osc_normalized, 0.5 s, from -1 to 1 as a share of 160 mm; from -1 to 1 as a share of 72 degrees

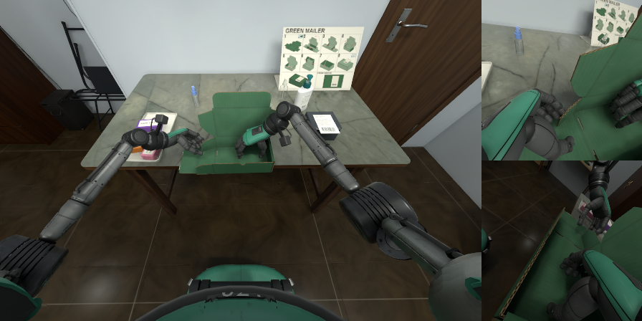R 548 -42 777, 0 0 -100, 2 100 0, 63, tips 15 12 124, 21 93 126, 5 86 125, -12 89 121, -27 92 108. L 564 155 804, -9 -71 -69, -99 2 11, 38, tips 15 -21 124, 21 -75 125, 4 -74 125, -12 -76 122, -27 -78 109. Base. Head 0 45. Camera 135 1 1282, 61 0 -79, 0 -100 0

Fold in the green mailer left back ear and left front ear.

[0.000, 0.000, 0.000, 0.000, 0.000, 0.000, -0.49, -0.001, -0.017, -0.001, 0.000, 0.010, 0.002, -0.005, 0.006, 0.001, 0.000, 0.000, 0.000, 0.000, 0.000, 0.000, -0.142, -0.392, -0.020, 0.014, -0.106, 0.118, 0.12, -0.007, 0.065, 0.008, 0.000, -0.041, 0.002, 0.000, -0.023, 0.002, 0.000, 0.000, 0.000, 0.000, 0.000, 0.000, 0.000, 0.000, 0.000, 0.000, 0.000]
